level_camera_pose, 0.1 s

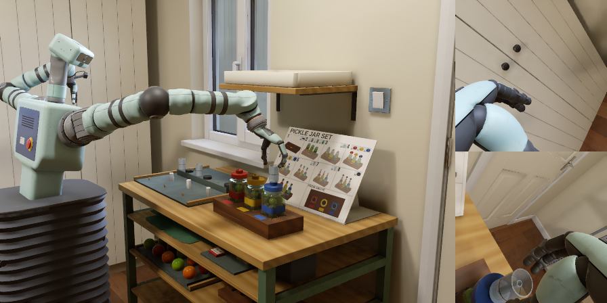R 139 307 1387, 0 100 0, 80 0 -60, 43, tips 13 11 105, 20 67 105, 6 67 106. L -724 179 2165, 0 100 0, 26 -1 -97, 81, tips 13 10 103, 18 -89 104, 3 -90 105. Base. Camera 525, 0 19 98, 100 1 0
R535577597500600500580500440043t500500500i500500500m500500500 L319545791500600500526499403081t500500500i500500500m500500500 B500500500

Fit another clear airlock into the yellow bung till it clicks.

R532572602500600500580500440043t500499500i500501500
